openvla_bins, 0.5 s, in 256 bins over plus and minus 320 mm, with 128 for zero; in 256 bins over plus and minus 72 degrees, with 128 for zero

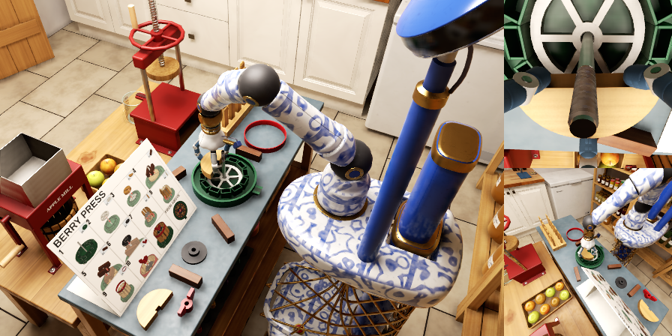R -131 -24 1464, -2 66 75, -80 44 -41, 74, tips 0 -43 146, 38 19 146, -42 25 147. Base. Camera 1164, 1 -67 -74

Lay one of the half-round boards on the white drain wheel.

132 135 132 123 139 118 106 128 128 128 128 129 128 128 128 128 128 128 128
